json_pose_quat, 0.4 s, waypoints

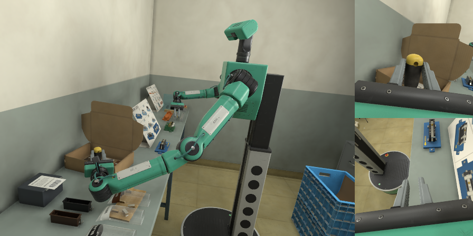R 443 -407 162, -15 73 -67, 98 20 -1, 19. L 678 466 180, 49 -83 25, -86 -51 -1, 33. Base. Camera 243 1293 623, 11 -96 -27, -99 -14 9
{"right": {"position": [0.443, -0.407, 0.162], "rotation": [0.318, -0.578, -0.707, -0.256], "gripper": 0.019}, "left": {"position": [0.678, 0.466, 0.180], "rotation": [0.387, 0.531, -0.307, 0.688], "gripper": 0.033}, "base": [0.000, 0.000, 0.000]}

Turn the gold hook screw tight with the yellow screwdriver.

{"right": {"position": [0.443, -0.406, 0.163], "rotation": [0.317, -0.578, -0.707, -0.255]}, "left": {"position": [0.676, 0.468, 0.178], "rotation": [0.331, 0.647, -0.367, 0.581], "gripper": 0.027}}
